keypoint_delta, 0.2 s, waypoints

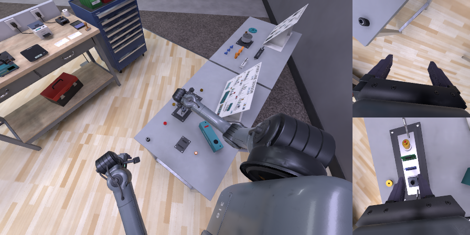R 60 814 539, 19 93 32, 79 5 -61, 36. L -256 749 100, 3 100 3, 5 3 -100, 94. Base. Camera 896, 0 88 47, 100 0 0

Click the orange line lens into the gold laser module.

R505461480492500507509500496 L500500500 B500500500
